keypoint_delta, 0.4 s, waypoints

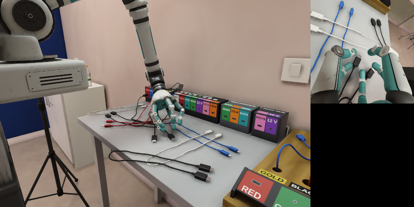R 50 295 674, 22 68 -69, -97 22 -10, 56, tips 0 -36 147, 34 -11 146, 21 29 147, -21 29 147, -34 -11 147. Base. Camera 350, -1 29 96, 100 3 0

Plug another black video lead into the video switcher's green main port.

R503520489503500501503500499t500499501i500500500m500500500r500500500l500500500 B500500500
